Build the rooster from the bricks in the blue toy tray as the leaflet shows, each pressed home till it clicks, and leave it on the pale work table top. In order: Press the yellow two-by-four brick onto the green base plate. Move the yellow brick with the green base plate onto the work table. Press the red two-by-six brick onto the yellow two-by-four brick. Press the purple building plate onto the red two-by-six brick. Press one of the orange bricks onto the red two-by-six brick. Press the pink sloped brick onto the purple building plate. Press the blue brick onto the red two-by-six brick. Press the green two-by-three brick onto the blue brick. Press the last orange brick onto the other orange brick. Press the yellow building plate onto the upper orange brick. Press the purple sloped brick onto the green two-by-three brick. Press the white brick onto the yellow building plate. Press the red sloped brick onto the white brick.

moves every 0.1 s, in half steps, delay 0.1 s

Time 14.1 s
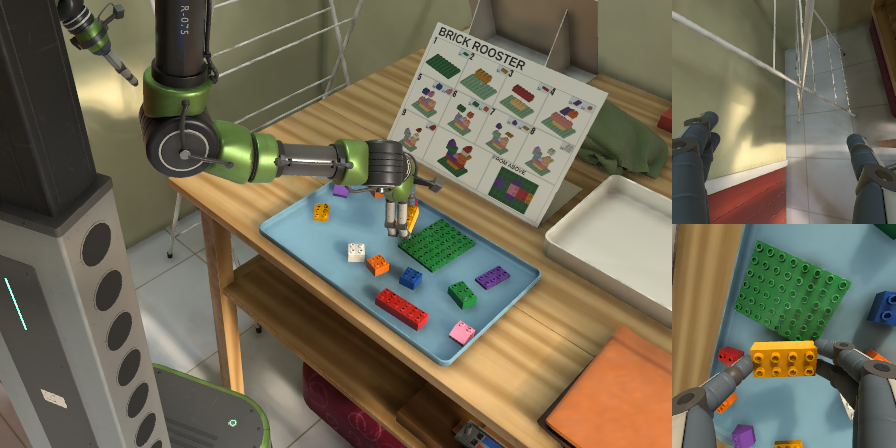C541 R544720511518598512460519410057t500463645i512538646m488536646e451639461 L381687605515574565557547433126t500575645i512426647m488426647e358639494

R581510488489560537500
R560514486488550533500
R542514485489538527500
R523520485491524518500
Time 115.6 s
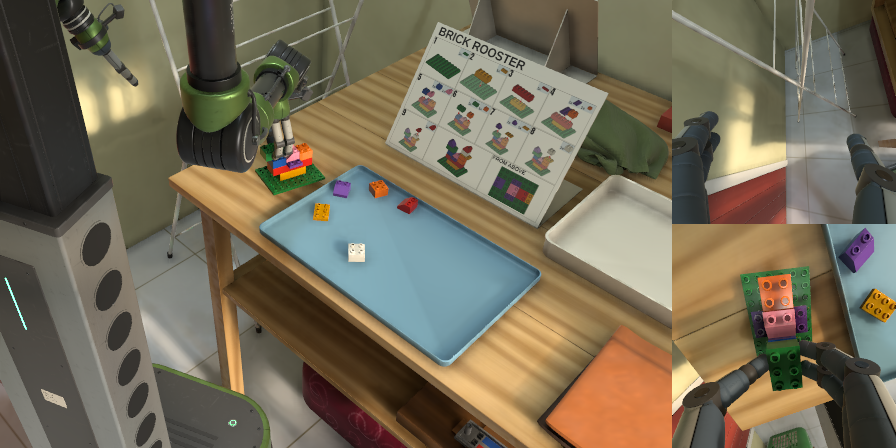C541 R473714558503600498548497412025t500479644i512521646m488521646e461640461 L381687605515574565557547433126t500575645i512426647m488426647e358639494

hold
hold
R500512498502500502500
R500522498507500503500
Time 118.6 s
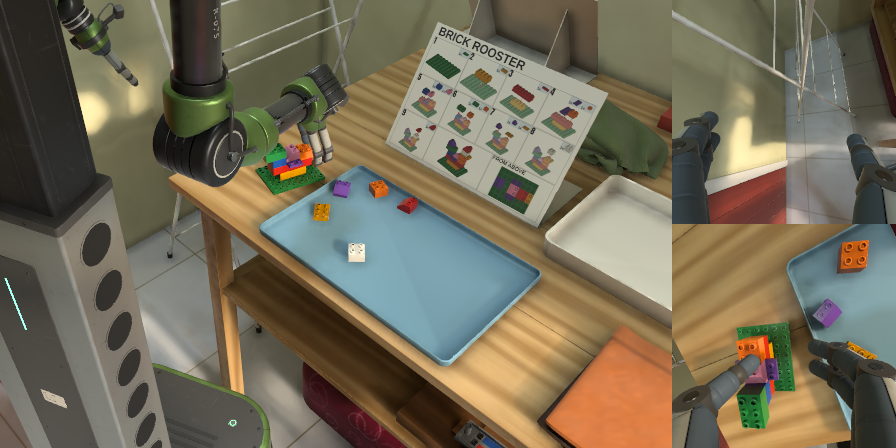C541 R498712553510596525546518413049t500466646i512532646m488533646e455639455 L381687605515574565557547433126t500575645i512426647m488426647e358639494

R626542478491506496500
R620540480480506502500
R603534483472506512500
R583526487467506519500
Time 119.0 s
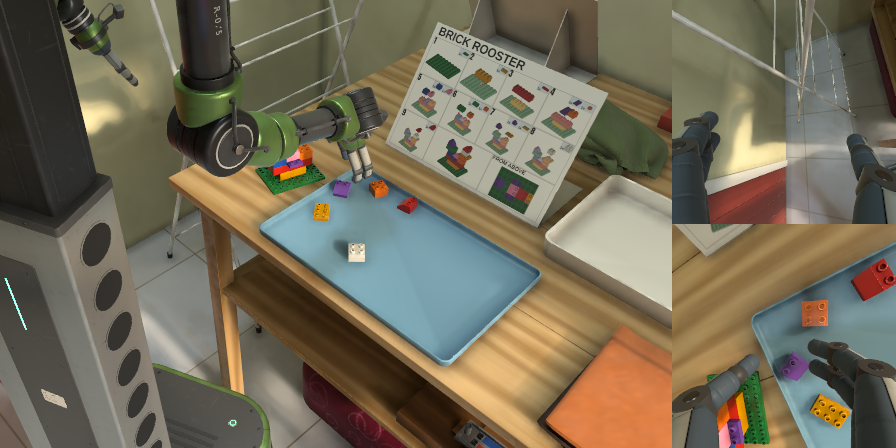C541 R519720550513597521543513411049t500466646i512532646m488533646e463640466 L381687605515574565557547433126t500575645i512426647m488426647e358639494

R557516490468504521500
R538508494471502520500
R518502496480502514500
hold
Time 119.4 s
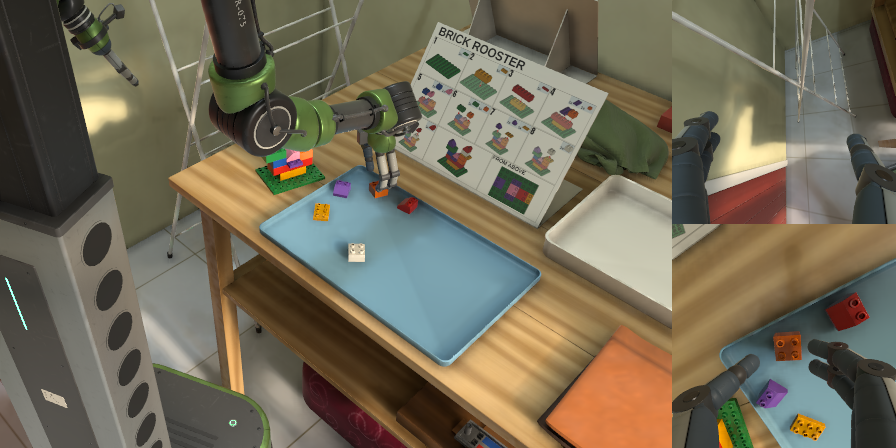C541 R529723548502600503541502409049t500466646i512532646m488533646e475638476 L381687605515574565557547433126t500575645i512426647m488426647e358639494

hold
R498498498498500500500
hold
hold
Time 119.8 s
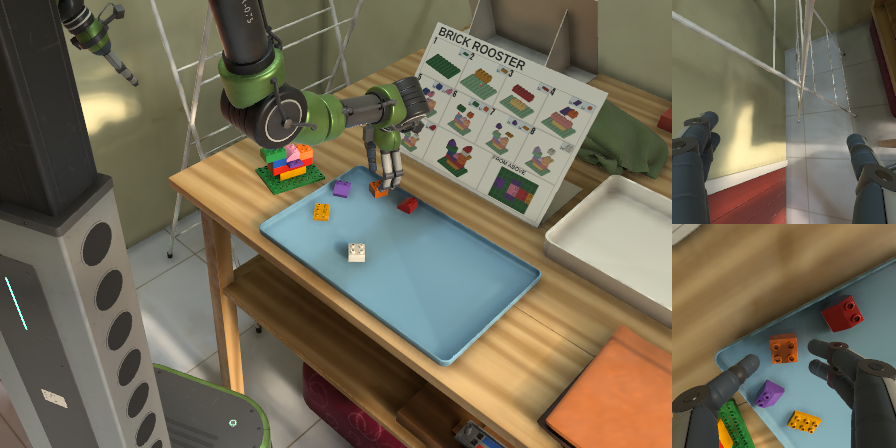C541 R529723548500600500540500408049t500466646i512532646m488533646e476638477 L381687605515574565557547433126t500575645i512426647m488426647e358639494

R500518498t500505500i500495500m500496500
R500534498
R498540498t500505500i500495500m500496500
R498534498t500506500i500495500m500496500
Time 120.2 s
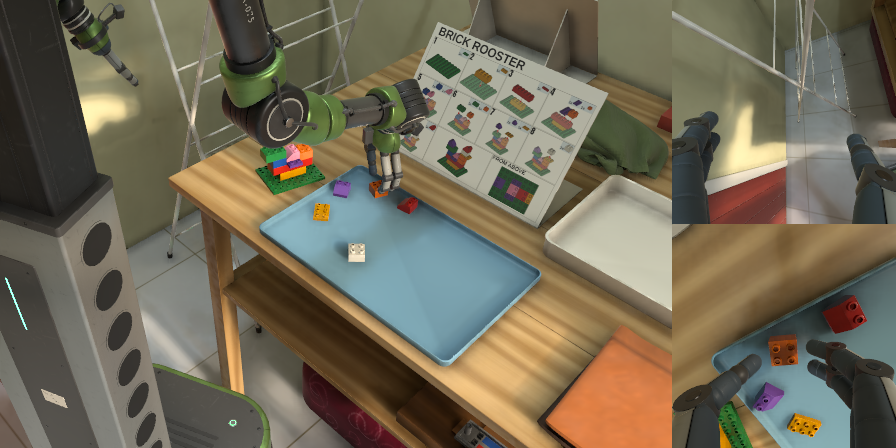C541 R529726548500600500540500408042t500470646i512529646m488530646e477638479 L381687605515574565557547433126t500575645i512426647m488426647e358639494

R498520498t500506500i500495500m500496500
Rt500506500i500495500m500496500
R500502498t500506500i500495500m500496500
Rt500506500i500495500m500496500
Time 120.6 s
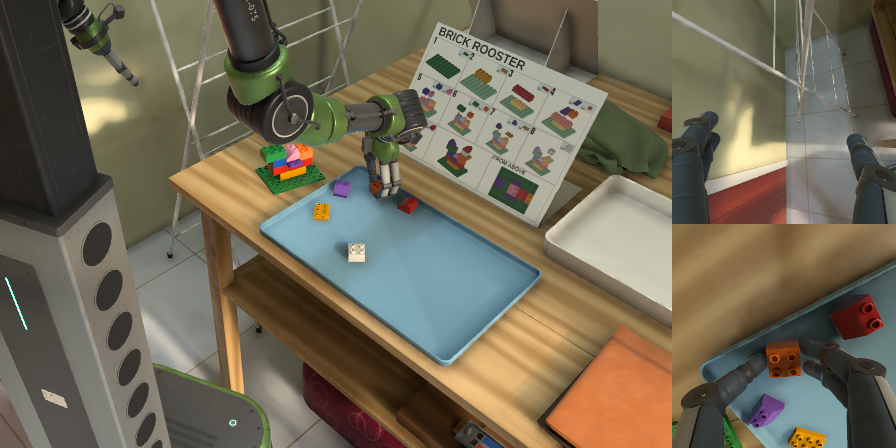C541 R529730548500600500540500408031t500476646i512524646m488526646e478638479 L381687605515574565557547433126t500575645i512426647m488426647e358639494

Rt500501500i500501500m500496501
Ri500501500m500499501
Rt500512495i500491497m500493498
Rt500523490i500482494m500485494
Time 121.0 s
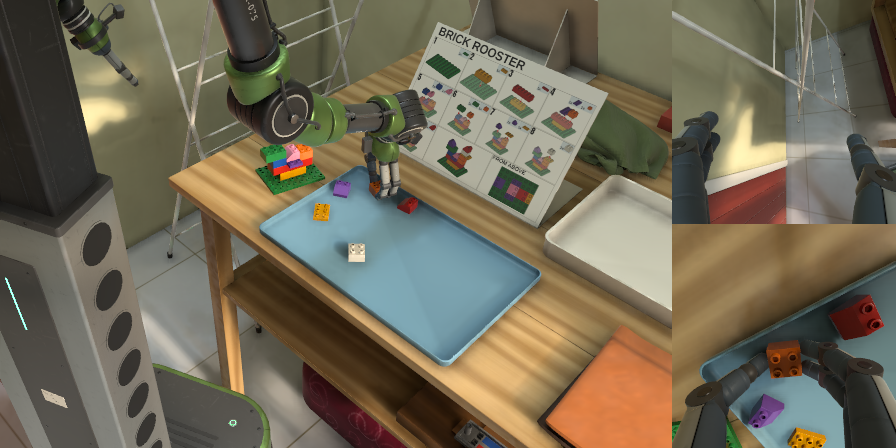C541 R529730548500600500540500408030t500477646i512524647m488524647e478638479 L381687605515574565557547433126t500575645i512426647m488426647e358639494

Rt500530485i500476491m500478491
Rt500528487
Rt500526488
hold
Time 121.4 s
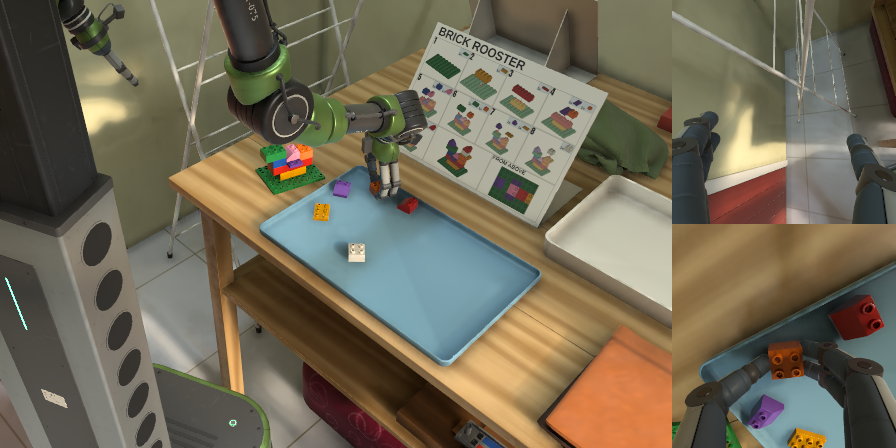C541 R529730548500600500540500408025t500481644i512523646m488523646e478638479 L381687605515574565557547433126t500575645i512426647m488426647e358639494

R498496498
R500492498
R494482501
R487474505
R471466510505500495500
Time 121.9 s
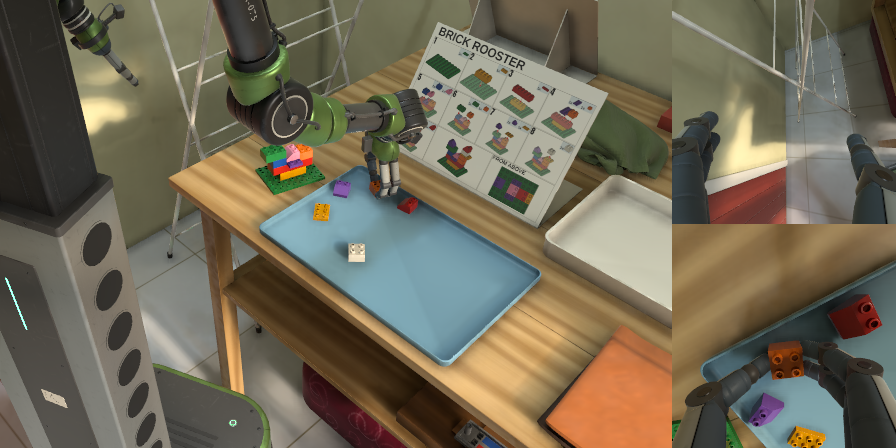C541 R529728548500600500540500408025t500481644i512523646m488523646e477638478 L381687605515574565557547433126t500575645i512426647m488426647e358639494

R455460517514498489500
R432456526522496485500
R410450537525496485500
R393446544524494487500
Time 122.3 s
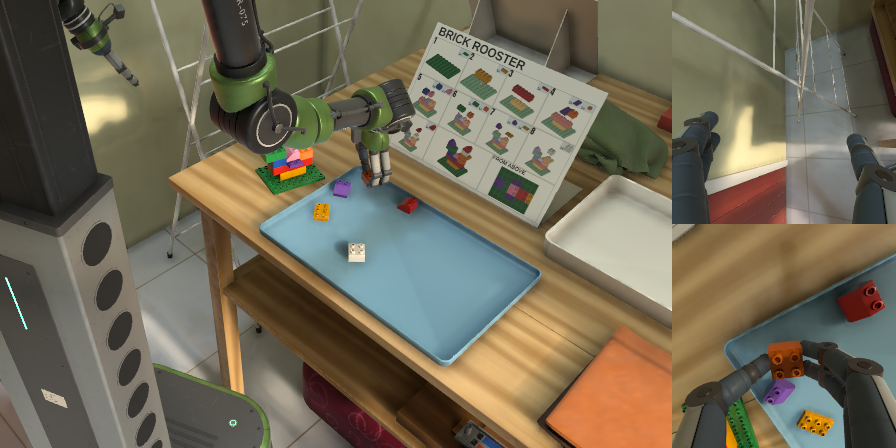C541 R521722552506600507541504409025t500481644i512523646m488523646e467640471 L381687605515574565557547433126t500575645i512426647m488426647e358639494

R383444548517494492500
R384448550504492501500
R386454552489494508500
R398466549478494511500
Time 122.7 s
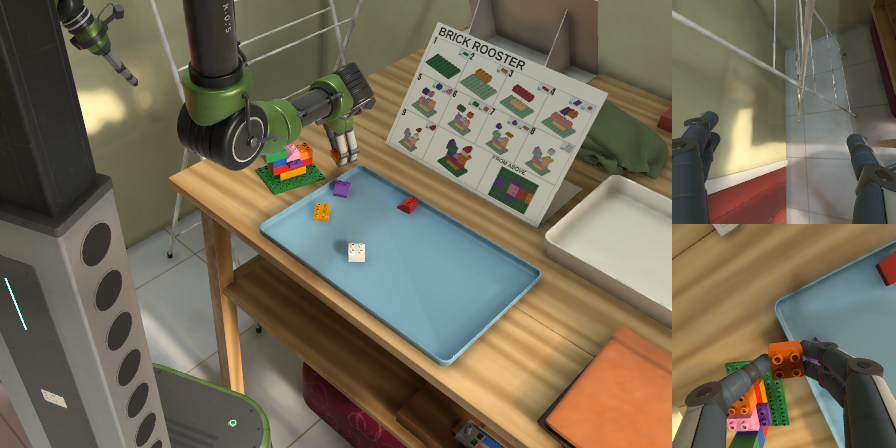C541 R502713560509598515545509411025t500481644i512523646m488523646e462640465 L381687605515574565557547433126t500575645i512426647m488426647e358639494

R415480542472496512500
R439498531473496510500
R465512517481498508500
R483516506489498504500
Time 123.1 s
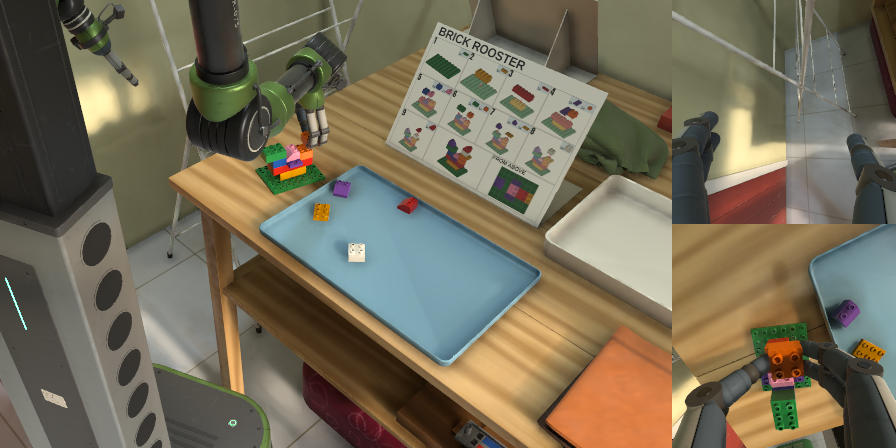C541 R489711567503600500547499412025t500481644i512523646m488523646e465640472 L381687605515574565557547433126t500575645i512426647m488426647e358639494

R494512499t500525489i500476491m500477491
hold
hold
hold
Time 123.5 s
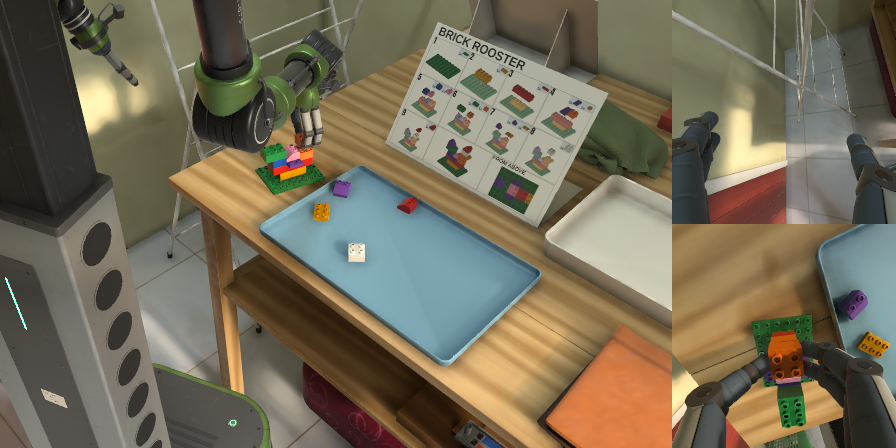C541 R487713567502600497547496412025t500481644i512523646m488523646e465640474 L381687605515574565557547433126t500575645i512426647m488426647e358639494

R498502498500500498500
R495504497499498496500
R495506497
hold
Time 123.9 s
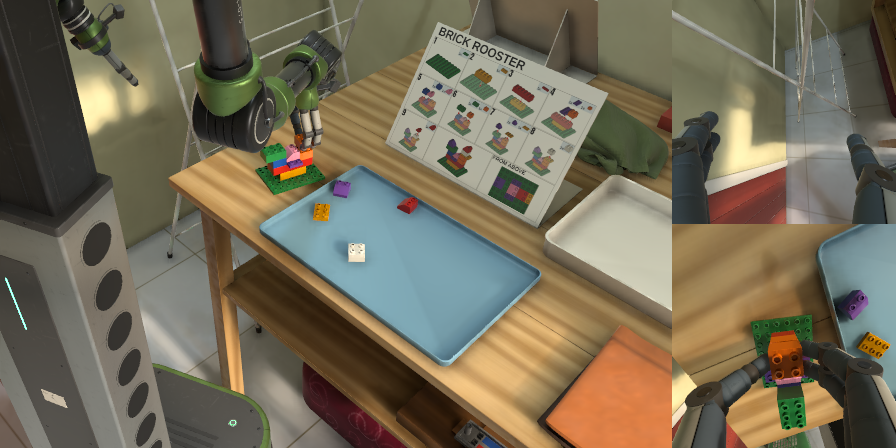C541 R487713567503600496548495412025t500481644i512523646m488523646e465640474 L381687605515574565557547433126t500575645i512426647m488426647e358639494

R498502498
R498502498
R498504498
R500506498
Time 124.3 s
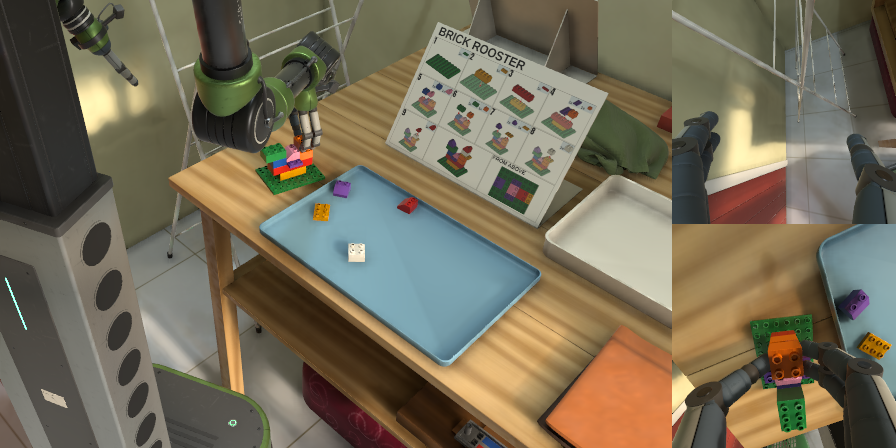C541 R487714567504600496548495412025t500481644i512523646m488523646e465640474 L381687605515574565557547433126t500575645i512426647m488426647e358639494

R500506498
hold
hold
hold
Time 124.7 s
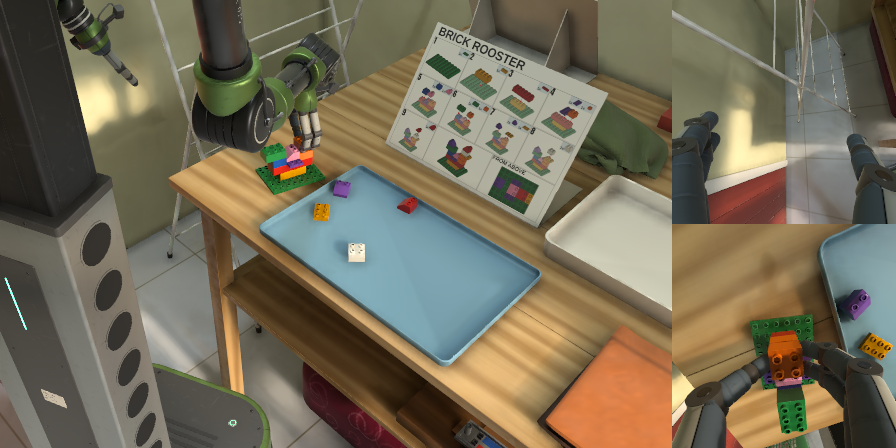C541 R487714567504600497548495412025t500481644i512523646m488523646e465640474 L381687605515574565557547433126t500575645i512426647m488426647e358639494

R500514498502500502500
R500522498506500501500
R499526496
R499524496504500501500t500524490m500477491
R499524496t500526488i500477492m500479493
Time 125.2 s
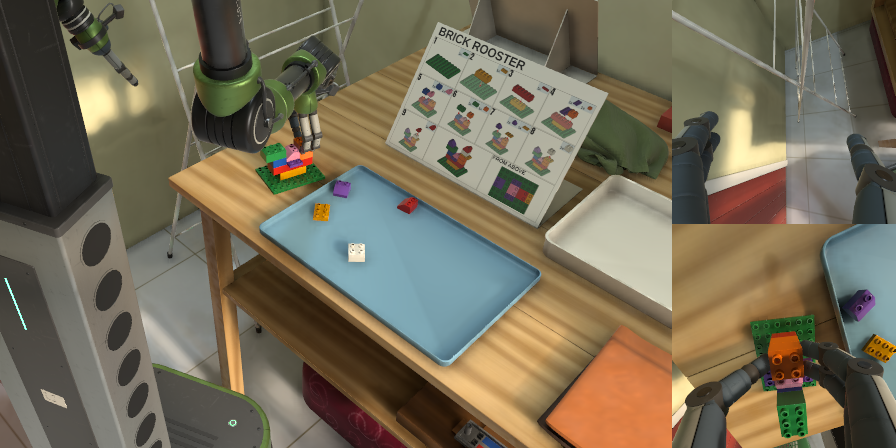C541 R487715567504600499548498412025t500481644i512523646m488523646e465640473 L381687605515574565557547433126t500575645i512426647m488426647e358639494

R499522496
R499512496
R501502496
R501500496
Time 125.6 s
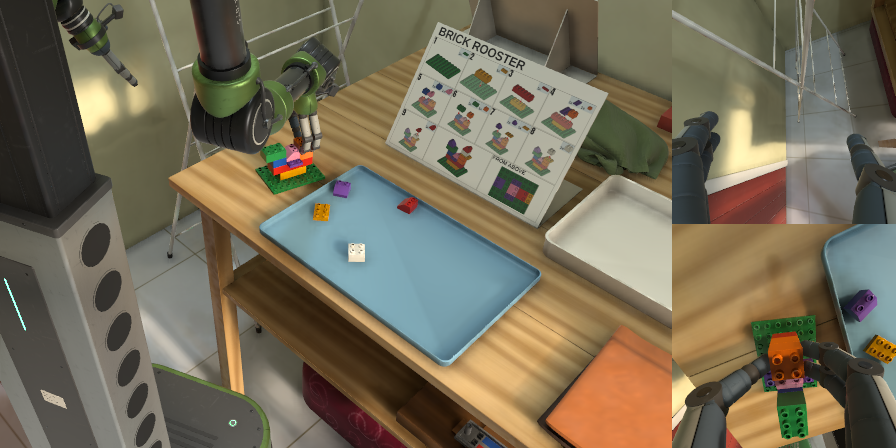C541 R487715567503600500548498412025t500481644i512523646m488523645e465640473 L381687605515574565557547433126t500575645i512426647m488426647e358640494

hold
hold
hold
R499502496t500522490i500482494m500484495
Rt500512497i500489498m500490499
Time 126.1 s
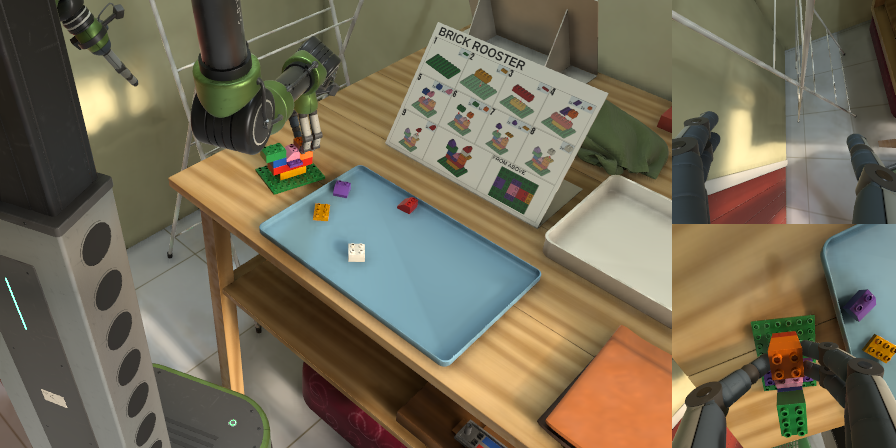C541 R487715567503600499548498412025t500481644i512523646m488523646e465640473 L381687605515574565557547433126t500575645i512426647m488426647e358640494

Rt500494505i500510505m500511505
Rt500466507i500532506m500535505
Rt500451502i500546501m500544501
Ri500536497m500536497
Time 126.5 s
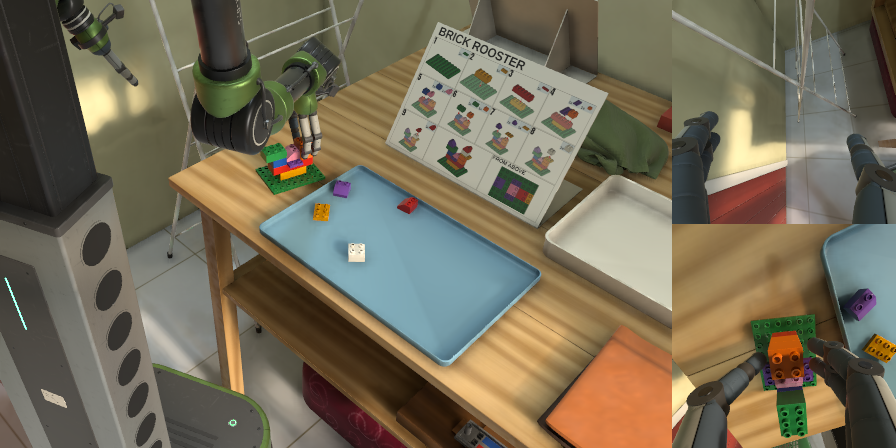C541 R487716567503600499548498412079t500454651i512549653m488551652e465640473 L381687605515574565557547433126t500575645i512426647m488426647e358640494

Rt500474495i500525494m500522495
Rt500486496m500511497
Rm500506498
R500496498t500501498i500498499m500498499
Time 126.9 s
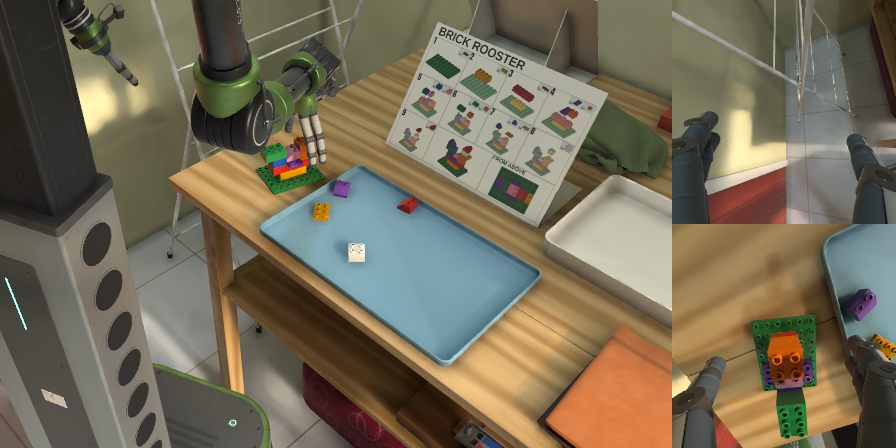C541 R487716567503600500548498412126t500426646i512573647m488573647e465640473 L381687605515574565557547433126t500575645i512426647m488426647e358639494

R500482498t500511499i500489499m500489499
R501468496500498500500i500489500m500489500
R503452487500490500500t500511500i500489500m500489500
R507448472500478500500t500512500i500489500m500489500
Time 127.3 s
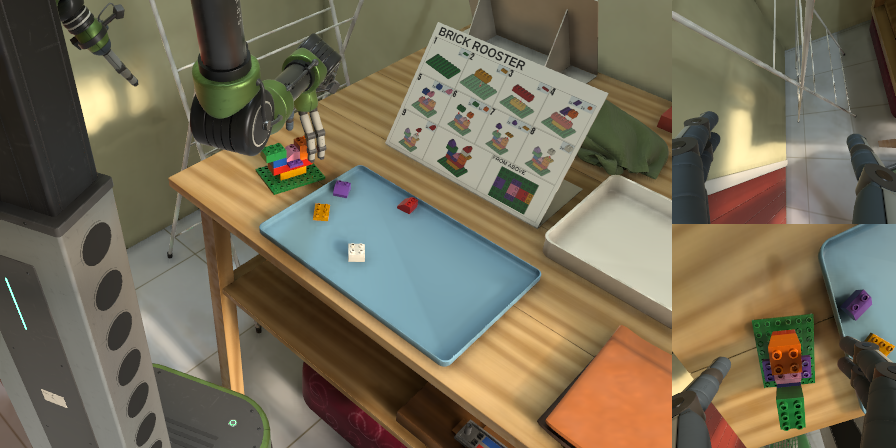C541 R487712566503600500550498413107t500438645i512562647m488561647e464640472 L381687605515574565557547433126t500575645i512426647m488426647e358639494

R515462444500464498500t500512500i500489500m500489500
R522482416498452498500t500512500i500489500m500489500
R530506396498440498500t500512497i500489499m500489498
R532524385496432499500t500512493i500489495m500489494
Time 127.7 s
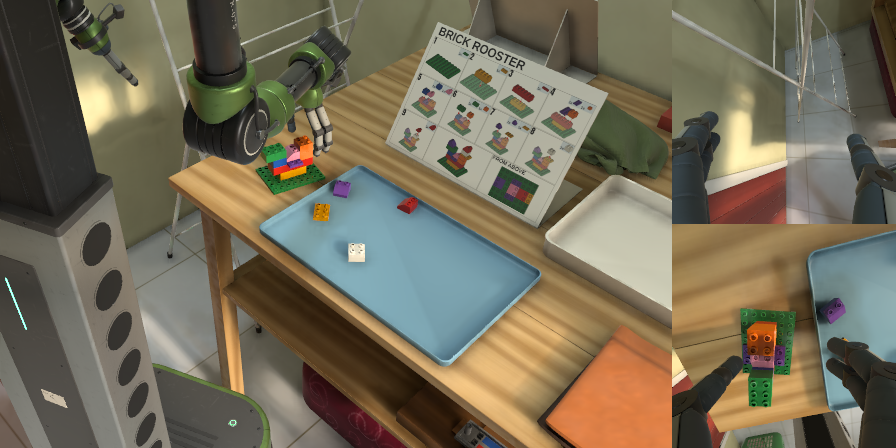C541 R490707555504600500569497428079t500452645i512549647m488548647e462640466 L381687605515574565557547433126t500575645i512426647m488426647e358639494

R531540383496426499500t500513487i500488490m500488489
R530548386496424499500t500512487i500487485m500487486
R527556394496426499500t500509490i500489488m500489489
R524558409496432499500t500505498i500497499m500497499
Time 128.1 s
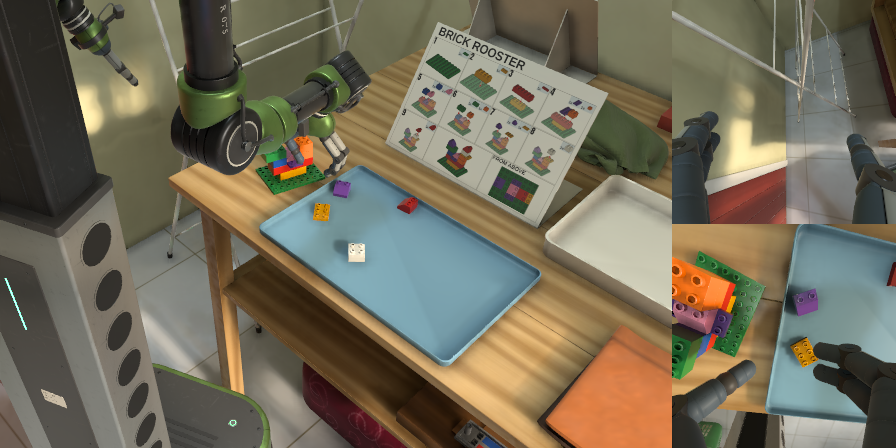C541 R496715536505600500593496462047t500467631i512532633m488531633e459640462 L381687605515574565557547433126t500575645i512426647m488426647e358639494

R517558433496444499500t500501498i500499498m500499498
R512554457496456499500t500504498i500497498m500497498
R506546478498470498500t500510494i500490494m500491495
R502538489t500500499i500500499m500500499
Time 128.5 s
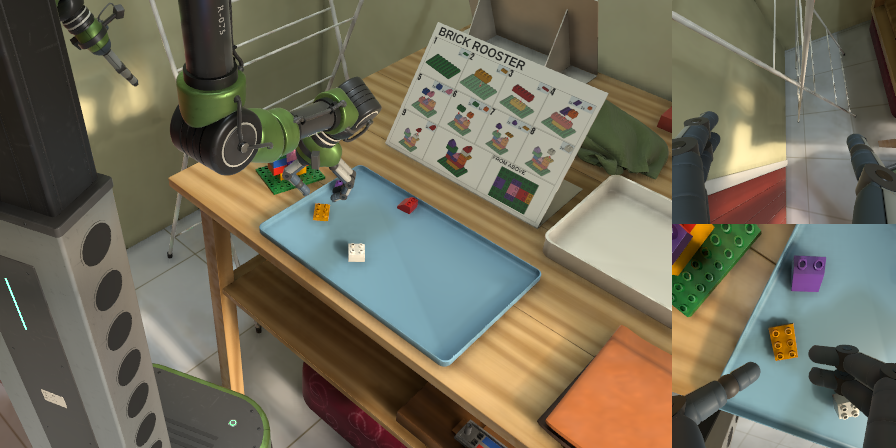C541 R498724528505600500599495490038t500473628i512528630m488528630e460640463 L381687605515574565557547433126t500575645i512426647m488426647e358639494

R499524494t500497501i500501500m500501500
R499512496500498500500
hold
hold
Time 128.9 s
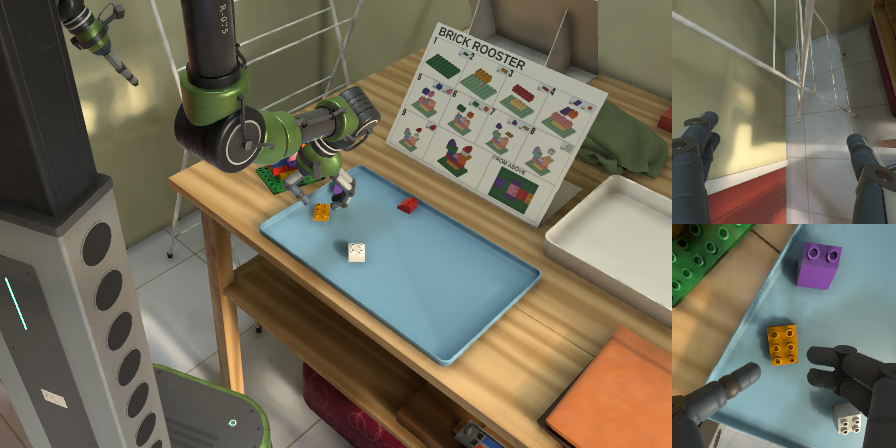C541 R498727527505600500600495493042t500470629i512529630m488528630e461640464 L381687605515574565557547433126t500575645i512426647m488426647e358639494

hold
R500518500
R502534500
R502542500
R502534498
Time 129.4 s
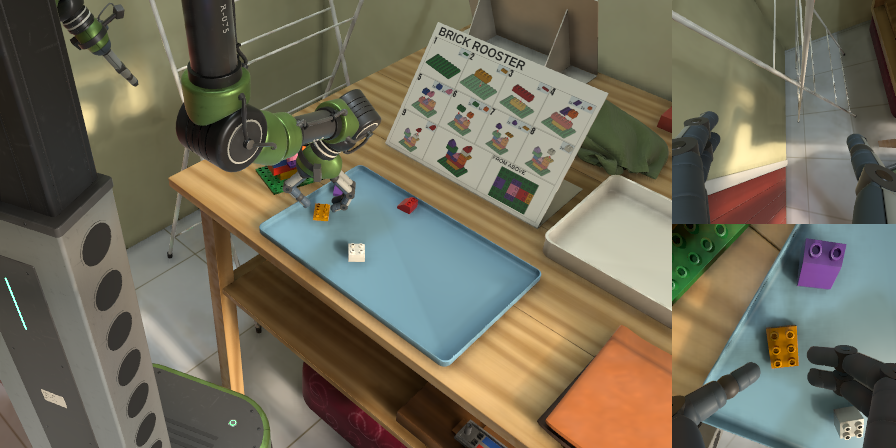C541 R498730527505600500600495493042t500470629i512529630m488528630e462640466 L381687605515574565557547433126t500575645i512426647m488426647e358639494

R500522498
hold
hold
hold
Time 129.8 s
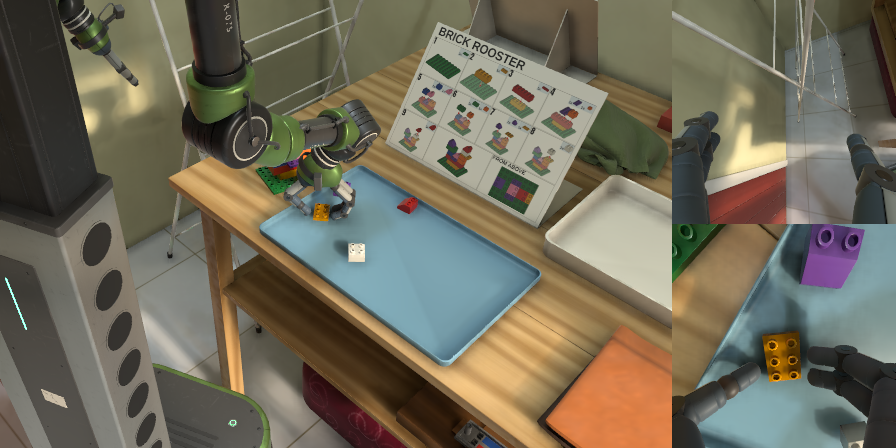C541 R498734527505600500600495493041t500470629i512529630m488528630e463640466 L381687605515574565557547433126t500575645i512426647m488426647e358639494

hold
hold
R500500498t500504500i500495500m500495500
hold
Rt500504500
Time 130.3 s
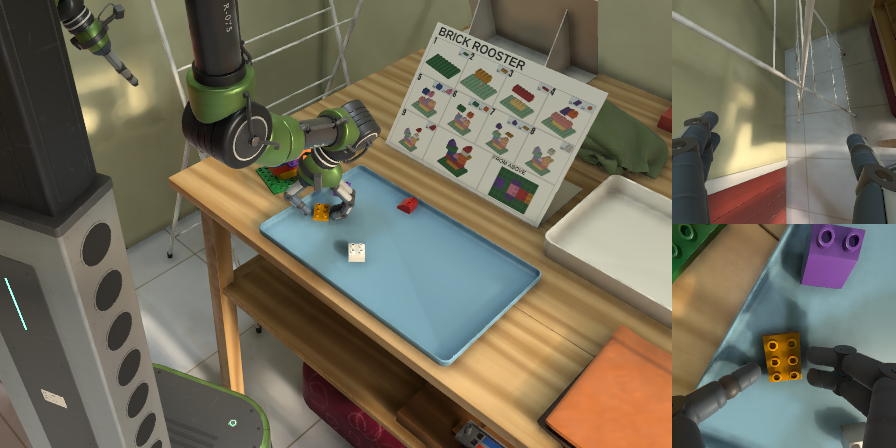C541 R498734527505600500600495493036t500472629i512526630m488525630e463640466 L381687605515574565557547433126t500575645i512426647m488426647e358640494

Rt500504500i500495500m500495500
Rt500504500i500495500m500495500
Rt500504500i500495500
Rt500504500i500495500m500495500
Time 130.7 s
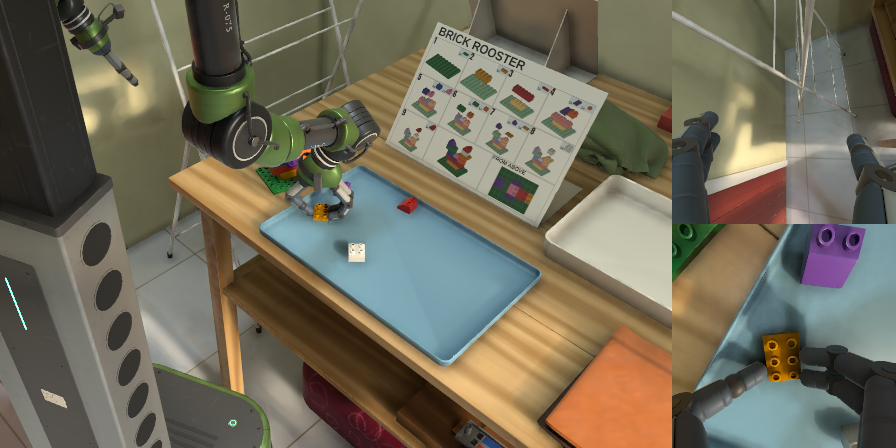C541 R498734527505600500600495493026t500477629i512520631m488520630e463640466 L381687605515574565557547433126t500575645i512426647m488426647e358639494

Rt500499500i500500501m500500501
Rt500502499i500499499m500499499
Ri500498499m500498499
Rt500504499
hold
Ri500497499
Rm500497499
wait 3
R500498498
R500496498
hold
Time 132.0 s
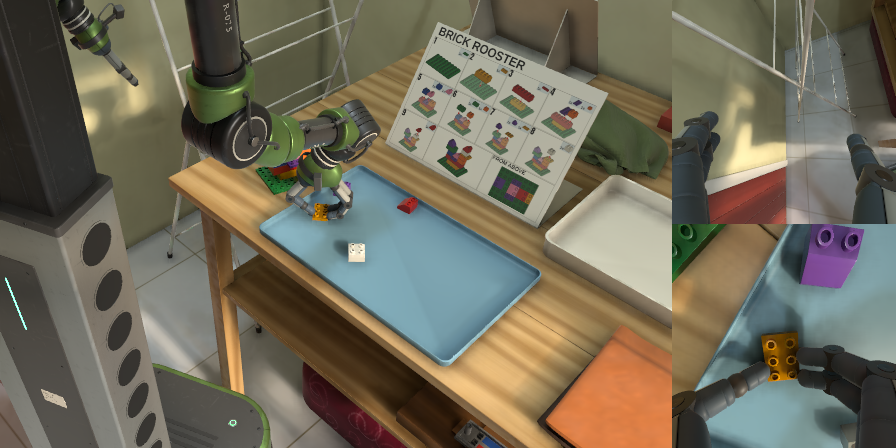C541 R498734527505600500600495493023t500479629i512519630m488519630e463640466 L381687605515574565557547433126t500575645i512426647m488426647e358639494

R500494500
Rt500503499
R498492498i500497499m500497499
R498488498t500503499i500497499m500497499
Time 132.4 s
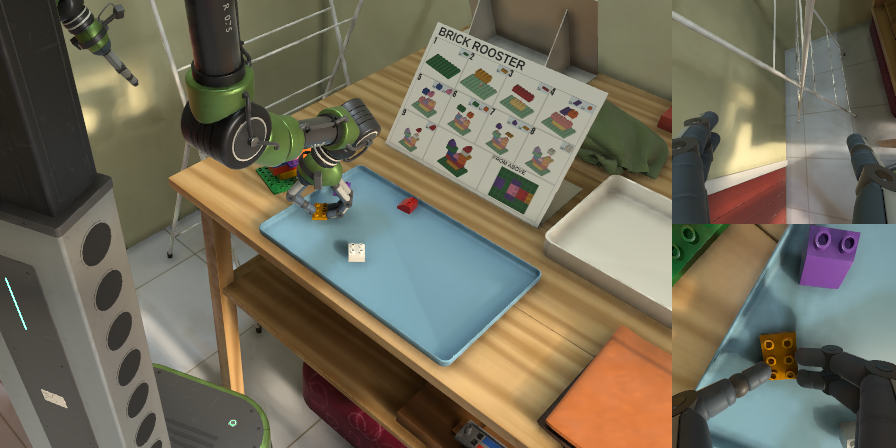C541 R498733527505600500600495493021t500480628i512518630m488518630e463640466 L381687605515574565557547433126t500575645i512426647m488426647e358640494

R500482498t500504499
R498476500t500505498i500496499m500496499
R497468507500502500500
R493462518500504500500t500506497i500495498m500495498
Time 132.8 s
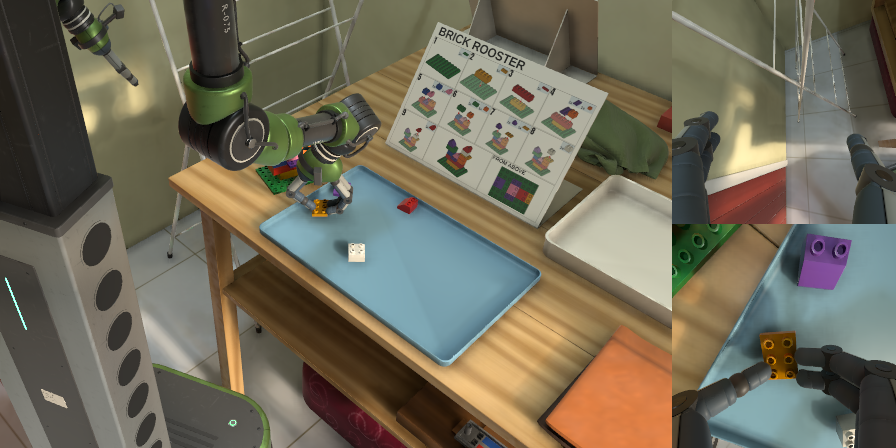C541 R498730528505600500600495493021t500480629i512518630m488518630e462640465 L381687605515574565557547433126t500575645i512426647m488426647e358639494

R490458533500514502500
R485458548500524502500
R482456561500536502500
R481456567502544502500
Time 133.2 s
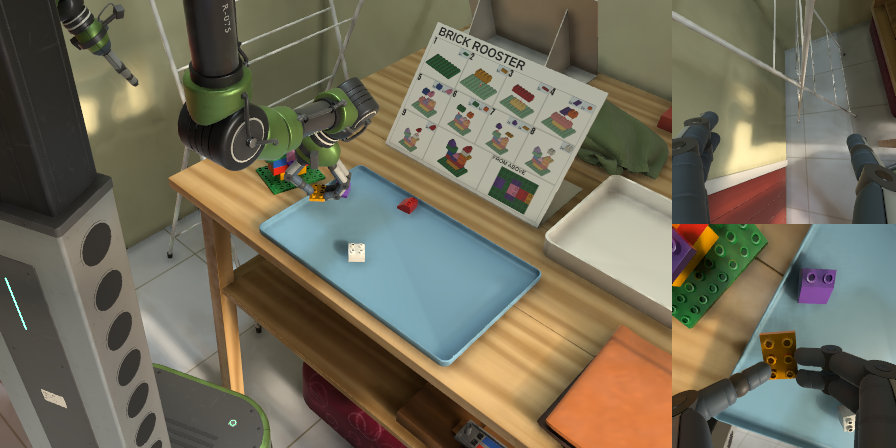C541 R496723535505600499598495481021t500480629i512518630m488518630e462640465 L381687605515574565557547433126t500575645i512426647m488426647e358639494

R479458568503548504500
R479460568503550504500
R481462565501550504500
R483464565500550502500
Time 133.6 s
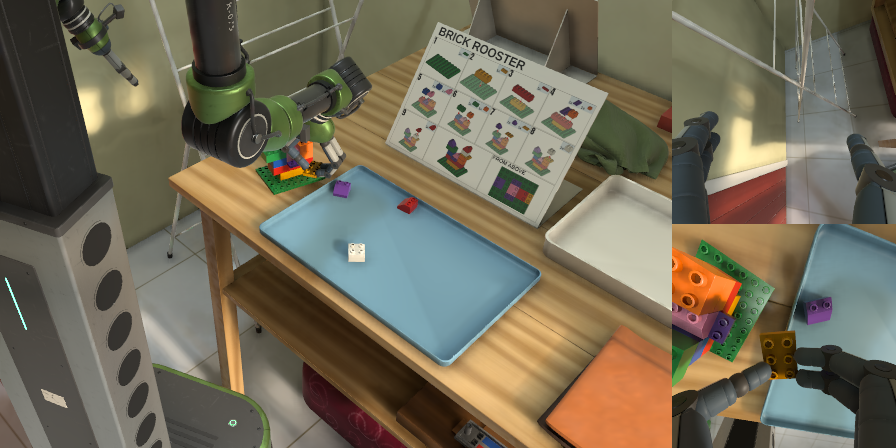C541 R493716546503600498589497455021t500480629i512518630m488518630e463640467 L381687605515574565557547433126t500575645i512426647m488426647e358639494

R481466565502548502500
R480468563502548502500
R480470563503548504500
R482472561501550504500
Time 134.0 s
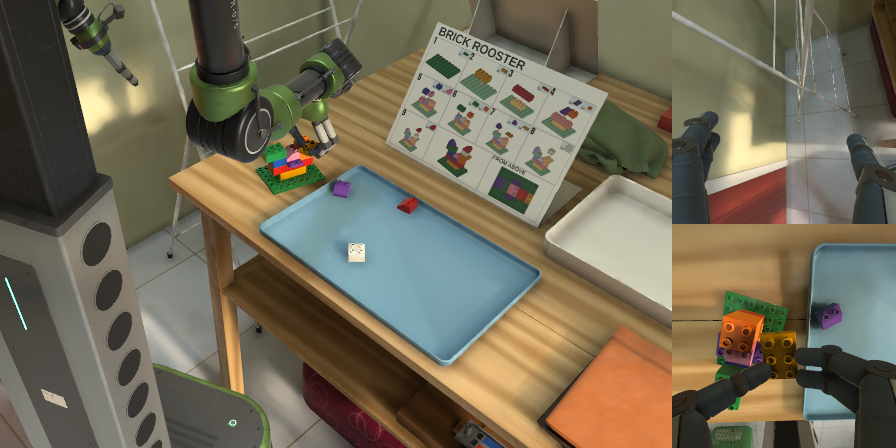C541 R490711557501600498573498432021t500480629i512518630m488518630e464640470 L381687605515574565557547433126t500575645i512426647m488426647e358639494

R483482557500546502500
R485494548500542502500
R488508533500530502500
R493516518500520500500
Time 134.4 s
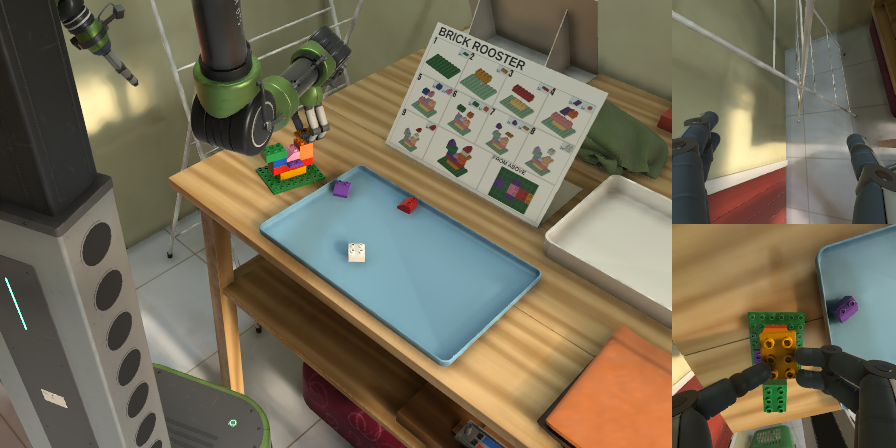C541 R488709565499600498555498416021t500480629i512518630m488518630e465640473 L381687605515574565557547433126t500575645i512426647m488426647e358639494

R497516507
R500510500502504500500
hold
hold
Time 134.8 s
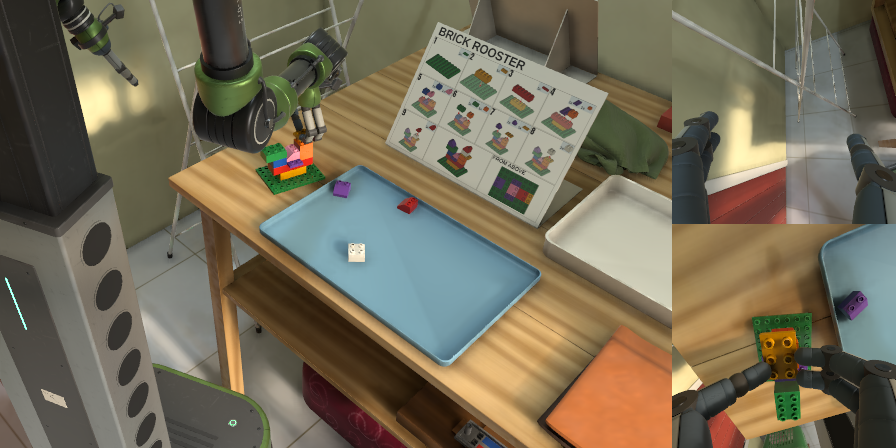C541 R487711567499600498551499414021t500480629i512518630m488518630e465640473 L381687605515574565557547433126t500575645i512426647m488426647e358639494

hold
R501502494507502503500
R500504492511502504500
R502504491
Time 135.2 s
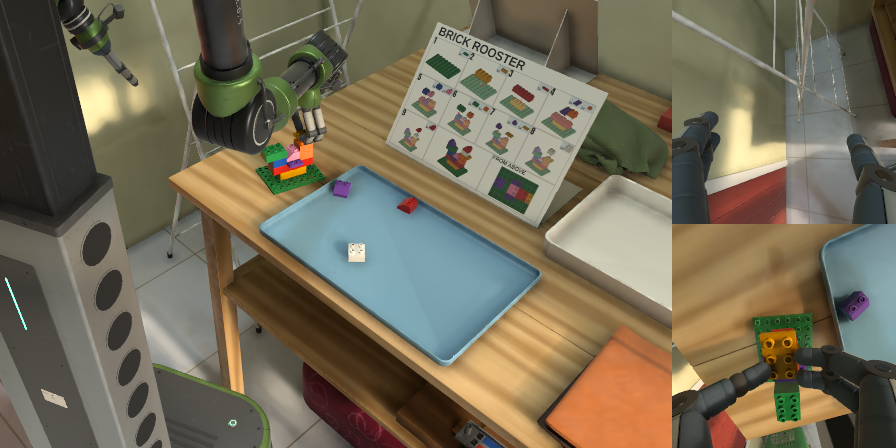C541 R487712566498600501550501414021t500480629i512518630m488518630e465640472 L381687605515574565557547433126t500575645i512426647m488426647e358639494

R501502496506502501500
hold
R500504498
R500504498
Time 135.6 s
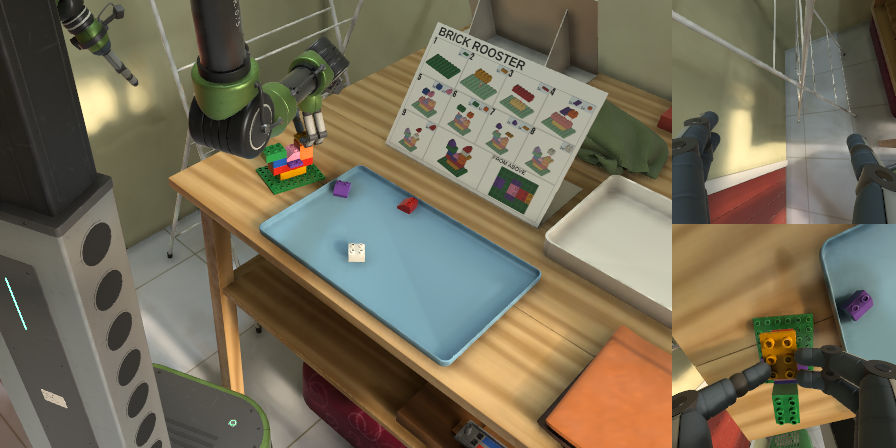C541 R488712566498600503550504413021t500480629i512518630m488518630e464640471 L381687605515574565557547433126t500575645i512426647m488426647e358639494

R500506498
hold
hold
hold
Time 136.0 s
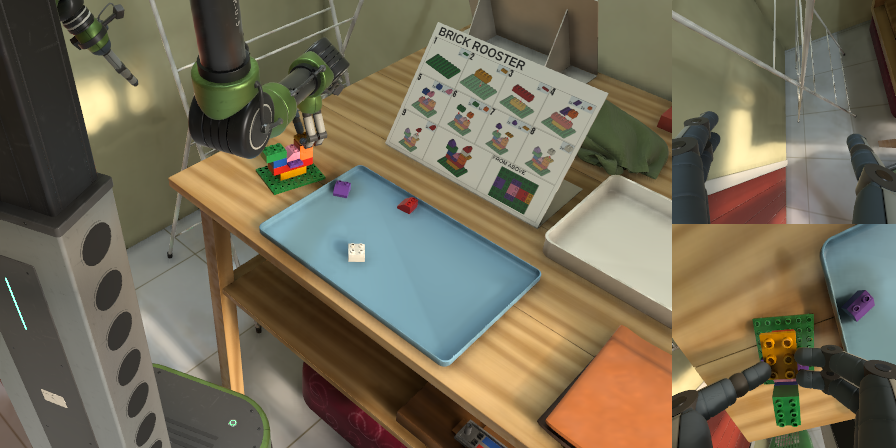C541 R488713566498600504550504413021t500480629i512518630m488518630e464640471 L381687605515574565557547433126t500575645i512426647m488426647e358639494

R500510498
R500514498t500507496m500494498
R500518498
R500520498t500508496i500494498
Rt500509496i500493498m500493498
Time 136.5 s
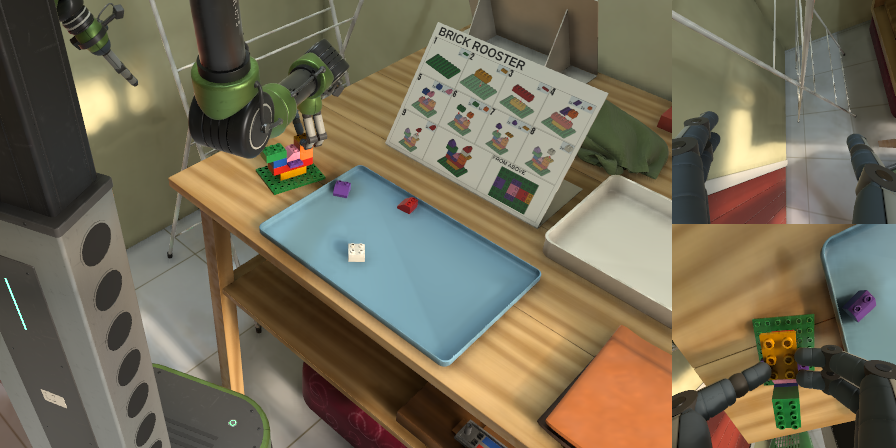C541 R488714566498600504550504413021t500480628i512518630m488518630e465640471 L381687605515574565557547433126t500575645i512426647m488426647e358639494

Rt500511495i500492497m500491497
R500508498i500491497
R500502498
hold
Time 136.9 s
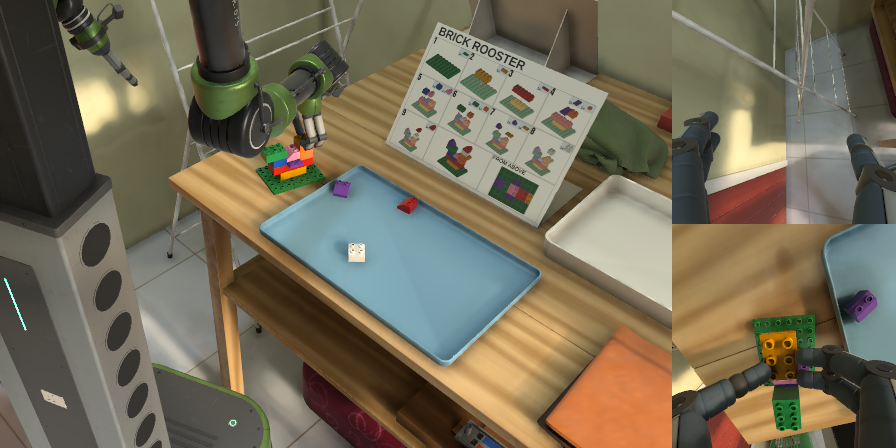C541 R488714566498600504550504413021t500480628i512518630m488518630e465640471 L381687605515574565557547433126t500575645i512426647m488426647e358640494

hold
hold
R499502496
hold
Rt500510495
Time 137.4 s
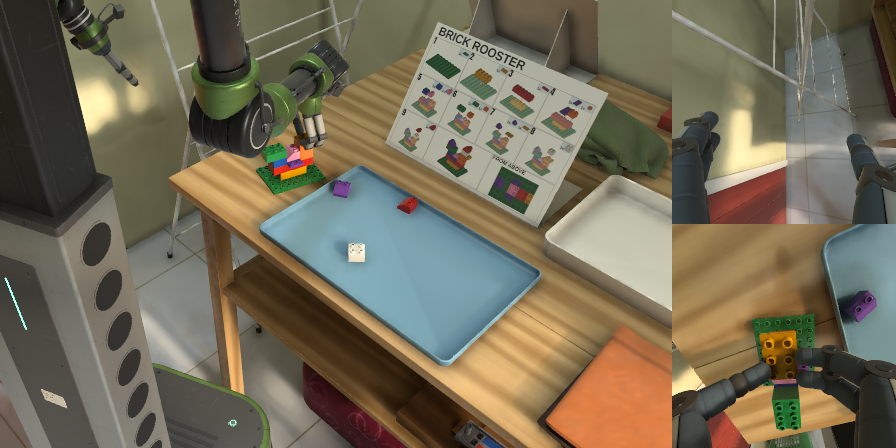C541 R488714566498600503550504413021t500480628i512518630m488518630e465640471 L381687605515574565557547433126t500575645i512426647m488426647e358640494

Rt500505497i500496498m500496498
R499500496t500501500i500499500m500499500
R499498496t500498500i500502500m500502500
R500496498t500497500i500503500m500503500
R500494498t500496500i500505500m500505500
R500488498t500492500i500510500m500510500
R500480498t500492501i500510500m500511500
